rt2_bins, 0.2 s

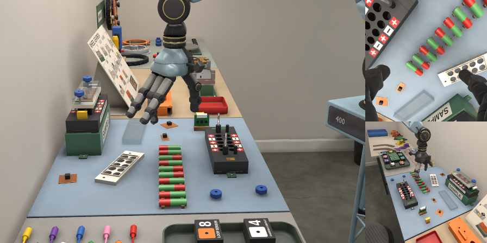R 606 -224 153, 1 0 -100, 95 32 1, 120, tips 0 -75 176, 30 123 158, 0 69 178, -30 123 158. Camera 1043 862 558, -37 -86 -35, -92 39 0

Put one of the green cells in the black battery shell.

0 131 127 96 129 127 72 79 128 131 128 128 128 128 128 123 128 128 128 128
